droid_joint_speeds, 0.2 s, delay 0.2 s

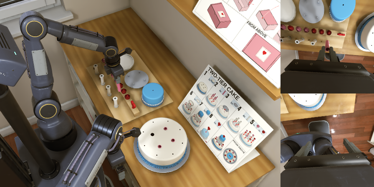R joints -38 -24 -2 123 -17 93 37, 200 -200 333, 0 0 -100, 0 -100 0, 110. L joints -2 12 0 112 -25 55 17, 408 243 208, 8 0 -100, 3 -100 0, 15. Torso joints 588. Base. Camera 95 -614 1238, 28 55 -78, 88 -47 -1

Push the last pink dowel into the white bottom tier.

[0.00, 0.00, 0.00, 0.00, 0.00, -0.01, 0.00, 0.00, -0.25, 0.33, 0.42, -0.10, -0.15, 0.00, 0.29, 1.00, 0.002, 0.000, 0.000, 0.00]
